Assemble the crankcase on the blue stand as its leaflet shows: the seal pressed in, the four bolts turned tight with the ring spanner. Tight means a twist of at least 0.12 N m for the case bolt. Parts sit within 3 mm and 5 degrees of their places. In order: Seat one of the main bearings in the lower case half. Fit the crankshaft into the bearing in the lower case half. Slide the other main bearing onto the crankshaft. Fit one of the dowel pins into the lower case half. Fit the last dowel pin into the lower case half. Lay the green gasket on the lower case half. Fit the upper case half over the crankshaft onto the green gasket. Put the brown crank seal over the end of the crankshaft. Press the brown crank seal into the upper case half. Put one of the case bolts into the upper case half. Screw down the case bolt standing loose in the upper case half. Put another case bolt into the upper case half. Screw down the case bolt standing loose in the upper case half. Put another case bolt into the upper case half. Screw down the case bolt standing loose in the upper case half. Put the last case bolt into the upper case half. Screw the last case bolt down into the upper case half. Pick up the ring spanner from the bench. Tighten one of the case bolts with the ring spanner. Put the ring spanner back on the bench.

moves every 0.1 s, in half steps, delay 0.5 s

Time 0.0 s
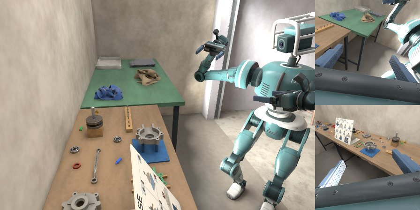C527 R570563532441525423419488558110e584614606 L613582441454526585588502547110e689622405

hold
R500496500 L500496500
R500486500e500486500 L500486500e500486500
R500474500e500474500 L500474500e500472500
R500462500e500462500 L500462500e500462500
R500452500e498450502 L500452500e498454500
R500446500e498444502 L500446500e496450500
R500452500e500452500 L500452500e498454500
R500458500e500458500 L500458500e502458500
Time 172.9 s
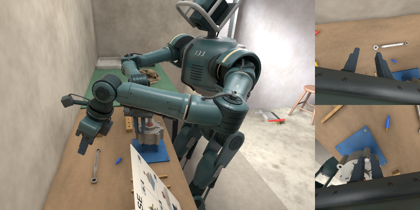C527 R485620425500600501400500506016e469567498 L449597372459591508518499598037e545560360

R500500500498390499500
R500500500498388499500
R500500500500388500500
R500500500500388500500
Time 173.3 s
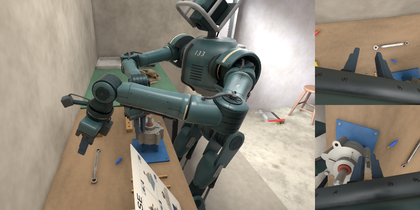C527 R485620425500600500427500432016e469565498 L449597372459591508518499598037e545560360

R500500500500390500500
R500500500498390499500
R500500500498398499500
R500500500500434500500
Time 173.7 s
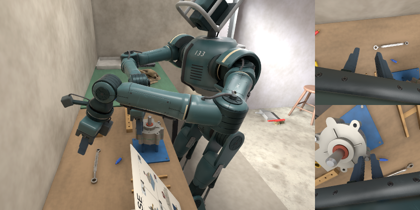C527 R485620425500600500498500400016e468564498 L449597372459591508518499598037e545560360

R500500500500474500500
hold
hold
R500500500500502500493
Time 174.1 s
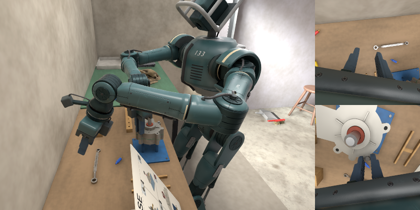C527 R485620425500600500571500429016e468563498 L449597372459591508518499598037e545560360

R500500500500508500500
R500500500500546500500
R499500502502586501500e501508498
R500500500502606501500
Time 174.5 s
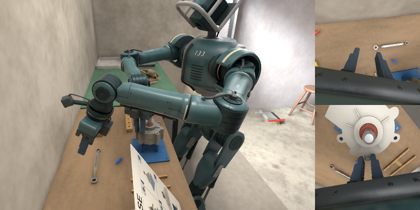C527 R485620425500600500588500453016e468562498 L449597372459591508518499598037e545560360

R500500500502610501500
R500500500500612500500
R500500500500612500500
R500500500500610500500
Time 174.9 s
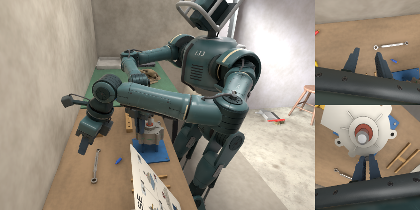C527 R485620425500600499576500435010e468562498 L449597372459591508518499598037e545560360

R501500498502610501500
R501500498502612501500e503510497
R499500497500610500500
R499500497500610500500
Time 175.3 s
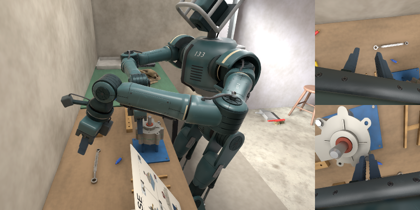C527 R485620425500600500506500400009e468564498 L449597372459591508518499598037e545560360

R499500497500612500500
R499500497499612502500
R499500497499612502500
R497500497500610500500e503516499
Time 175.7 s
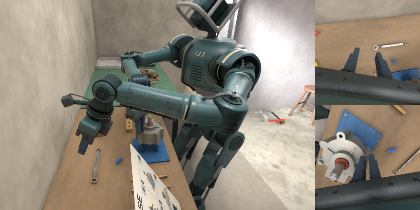C527 R485620425500600501432500427010e469565498 L449597372459591508518499598037e545560360

R497500497500610500500
R497500497501612503500
R497500497501612503500
R496502499499610502500
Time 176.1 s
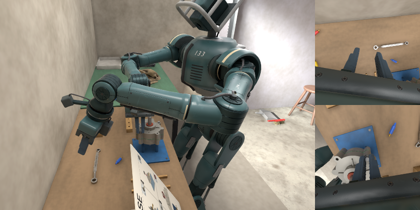C527 R486620425500600500400500498010e469566498 L449597372459591508518499598037e545560360

R496500499499612502500
R496502499502612501500
R496502499502612501500
R496502499502612501500
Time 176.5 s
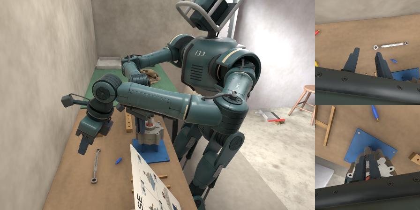C527 R486620425500600501429499570010e469569498 L449597372459591508518499598037e545560360

R496502500501612503500e504518501
R496502500501610503500
R496502500500604500507
R498502499500568500500
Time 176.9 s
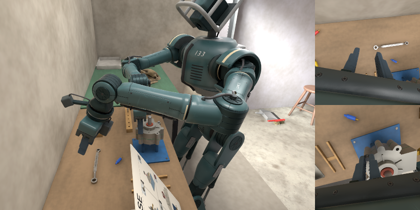C527 R486620425501600501501499600010e470571498 L449597372459591508518499598037e545560360

hold
hold
R500498500
R500486500
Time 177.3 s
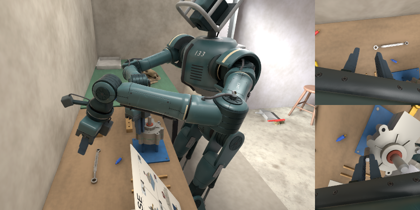C527 R486620425500600500573500569011e470574498 L449597372459591508518499598037e545560360

R500474500
R500468500
R500472500
R500482500
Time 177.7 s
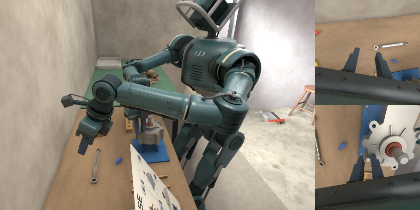C527 R485620425500600500585500552017e471575498 L449597372459591508518499598037e545560360

hold
hold
hold
R496490516500490500503
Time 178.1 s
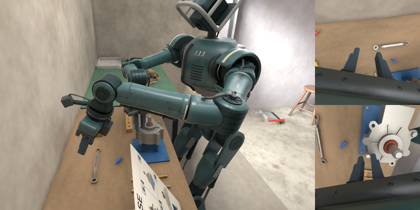C527 R485615425500600500585500553017e470573497 L449597372459591508518499598037e545560360

R490480535500480500500
R480478565500466500500e465474559
R475486589500454500500e459476587
R472496603500446500500e460478605
R472506603500442500500e468478606
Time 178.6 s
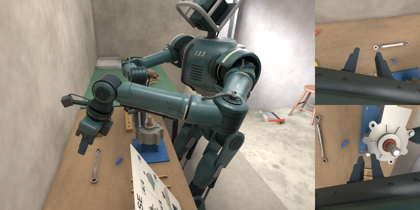C527 R485614425500600500585500553017e470572497 L449597372459591508518499598037e545560360

R472516603500444500500e477490610
R472524601501446498500
R472530601501446498500
R472532601500446500500
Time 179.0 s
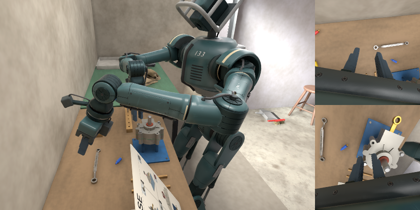C527 R482610437500600500571500571020e464568509 L449597372459591508518499598037e545560360

R473532599500446500500
R473532599502446501500
R471534598502446501500
R472534596500446500500
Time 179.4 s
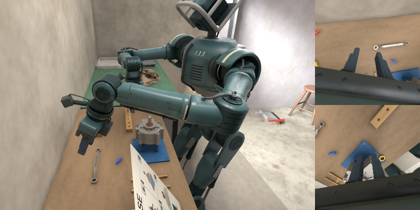C527 R476613459500600499537500593020e459566532 L449597372459591508518499598037e545560360

R471534598500446500500
R474534597500446500500
R474534597500448500500
R474534591500454500500
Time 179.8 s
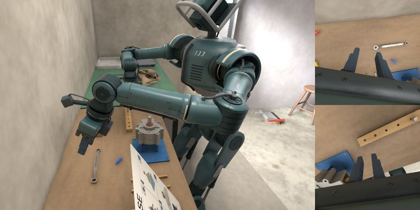C527 R470619480500600500498500600020e461568555 L449597372459591508518499598037e545560360

R482534566500464500500
R490532537502476501500
R494522515
hold
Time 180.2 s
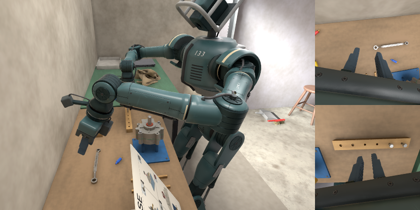C527 R464627501500600500460500592020e470569576 L449597372459591508518499598037e545560360

R500500500500500500500
hold
R500500500
R500512500
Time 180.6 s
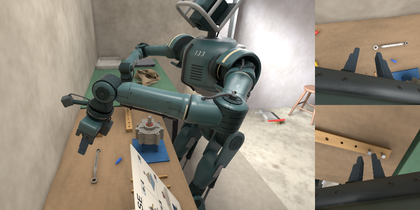C527 R461634515500600500437500578020e479568587 L449597372459591508518499598037e545560360

R500524500498502499500
R501528498
R500524500500502500500
R498514499
hold
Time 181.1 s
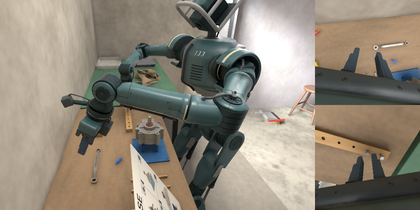C527 R460635515500600500436500577020e479568587 L449597372459591508518499598037e545560360

hold
R502500501500500500480
hold
hold
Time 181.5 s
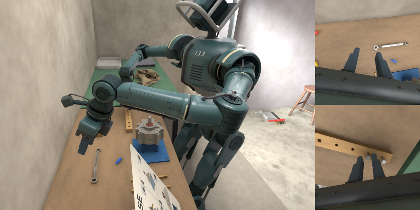C527 R460640515501600500437500578020e479570587 L449597372459591508518499598037e545560360

hold
hold
hold
R500476500
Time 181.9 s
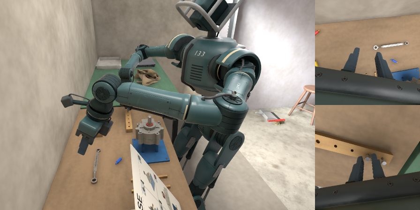C527 R460640515500600500437500578015e479570587 L449597372459591508518499598037e545560360

R501450496500496500500
R507432481500476500500
R516432466500452500500
R524442447500432500500
R530456437500420500500e459488447
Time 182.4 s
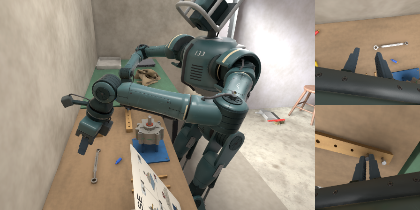C527 R460641515500600500437500578009e479570587 L449597372459591508518499598037e545560360

R532466431500414500500
R531468433500412500500
R533468434499412497500
R531468433499412497500
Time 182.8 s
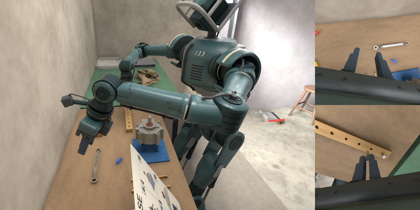C527 R462628512500600500425500566009e477567585 L449597372459591508518499598037e545560360

R532466431500412500500
R531466433500412500500
R531468433498412499500
R531468435498414499500
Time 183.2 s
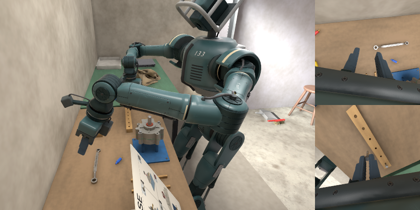C527 R468620498500600500401500511009e468565573 L449597372459591508518499598037e545560360

R531468433498414499500e486480421
R531466433500412500500e491476416
R531468433500412500500e494476420
R531468433498412499500
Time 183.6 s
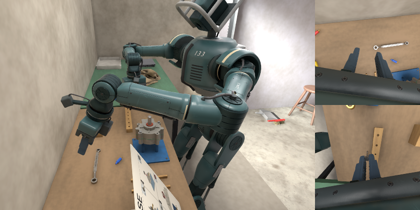C527 R475613484500600501414501448009e461564557 L449597372459591508518499598037e545560360

R531466433498412499500
R531466433500412500500
R532466431500412500500e514470424
R533466429498412499500e519458426
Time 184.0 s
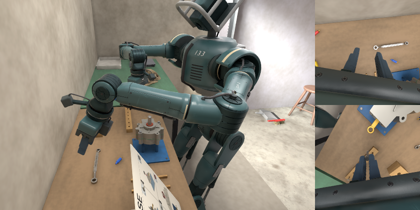C527 R482606469500600501462501408009e458560540 L449597372459591508518500598037e545560360

R531472433498412499500e521466433
R530484437498412499500e524484436
R530508437498412499500
R531534433498412499500
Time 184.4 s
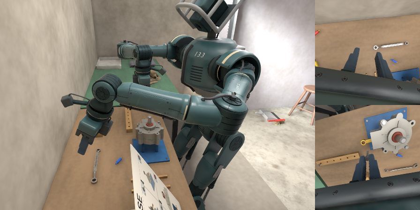C527 R488599455500600501525501403009e459556523 L449597372459591508518499598037e545561360

R532552431500414500500
R531560435498420499500
R521556454497442501500
R511544478497466501500
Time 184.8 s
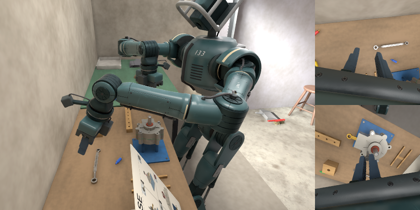C527 R495593441500600500578500437009e464549508 L449597372459591508518500598037e545560360

R502524494500484500500
hold
R500500500500500500500
hold
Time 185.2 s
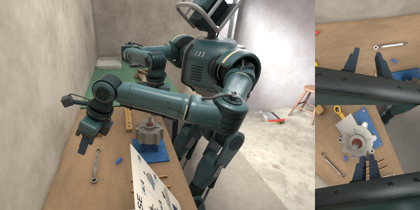C527 R502603427500600501600500494009e470554495 L449597372459591508518499598037e545560360

R500500500
R500506500500502500500
R503514499
R503520499
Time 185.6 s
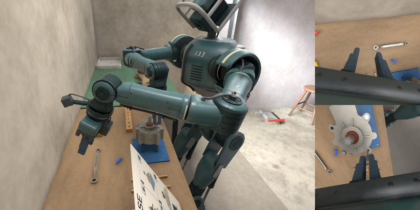C527 R503609424500600500599500510009e472557492 L449597372459591508518499598037e545560360

R500520500
R500512500
R500504500498500499500
hold
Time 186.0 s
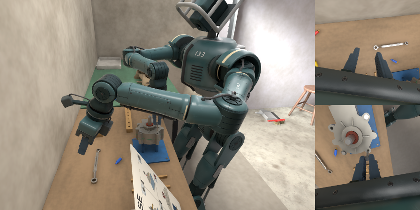C527 R503609424500600500600500510009e472558492 L449597372459591508518499598037e545560360

hold
R500514500
R500528500500500500508
R502532501
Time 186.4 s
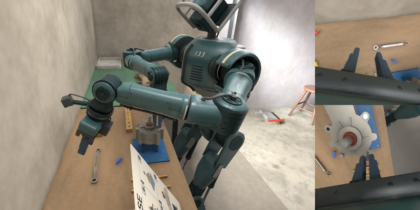C527 R503613424500600500600500509009e472559492 L449597372459591508518499598037e545560360

R500524500500508500500
R500514500500546500500
R497504501502586501500
R497502501502606501500
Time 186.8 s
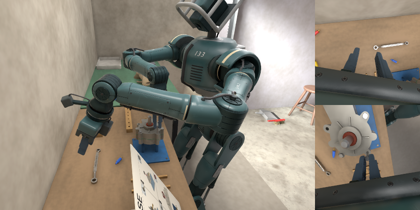C527 R503614424500600499600500509009e472560492 L449597372459591508518499598037e545560360

R500502500502610501500
R500502500502610501500
R500502500500610500500
R500502500500610500500e502516501
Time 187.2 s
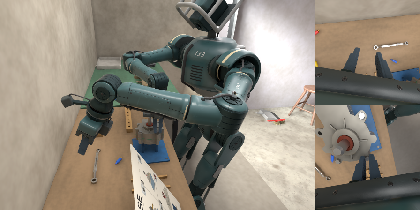C527 R504619424500600499600500496010e472563492 L449597372459591508518499598037e545560360

R500502500500610500500
R500502500500610500500
R500502500500610500500
R501502498502610501500
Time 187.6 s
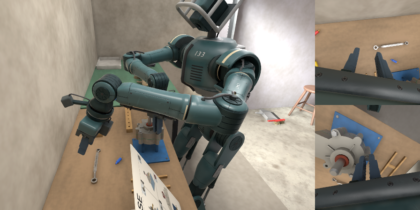C527 R503619424500600500568500427009e472563492 L449597372459591508518499598037e545560360

R501502498502612501500
R501502498500612500500
R499502497500610500500
R499502497500610500500
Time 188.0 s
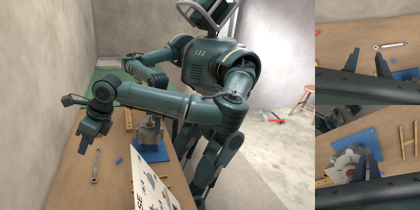C527 R503619424500600500495500400009e472565492 L449597372459591508518499598037e545560360

R499502497499610502500
R499502497499610502500e502518501
R499502497500610500500
R497502497500612500500
